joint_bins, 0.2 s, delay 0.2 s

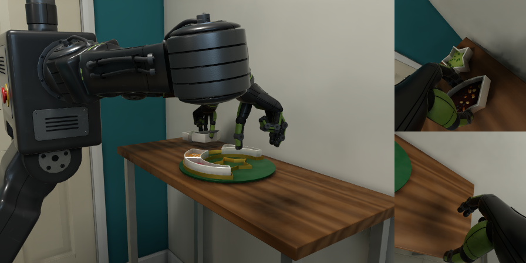R joints 112 81 -105 136 64 -77 68, 399 -307 172, -1 1 -100, 98 -17 -1, 78, tips 15 0 125, 24 93 126, 7 93 126, -10 41 66, -21 39 60. L joints 76 12 -69 40 32 -100 103, 653 256 59, 0 0 -100, -16 -99 0, 50, tips 15 -15 124, 23 -79 125, 6 -79 125, -10 -40 59, -21 -40 54. Torso joints 434. Base. Camera -138 -883 360, 53 82 -21, 84 -55 0

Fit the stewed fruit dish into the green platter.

128 128 128 128 128 128 128 206 128 128 128 128 128 128 128 128 128 128 128 128 128 128 128 127 125 132 148 129 103 143 94 128 129 129 128 127 129 128 128 128 128 128 128 128 128 127 128 128 128 128
